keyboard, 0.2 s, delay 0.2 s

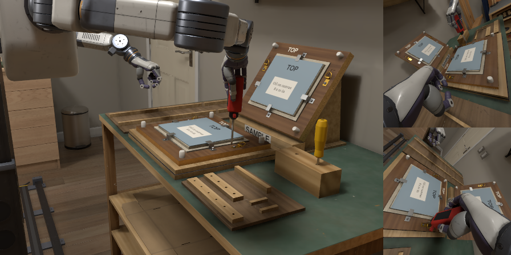R 123 274 1191, 14 99 3, -10 -1 99, 35, tips 19 22 125, 20 72 125, 4 71 125, -12 69 122, -27 68 110. L -157 332 1540, 19 97 -17, -89 24 38, 5, tips 17 -33 106, 18 -61 108, 6 -43 74, -9 -40 65, -22 -39 59. Base. Camera 493, 0 30 95, 100 0 0

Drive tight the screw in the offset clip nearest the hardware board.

R> a11 r10 s3 k1 e5 x15
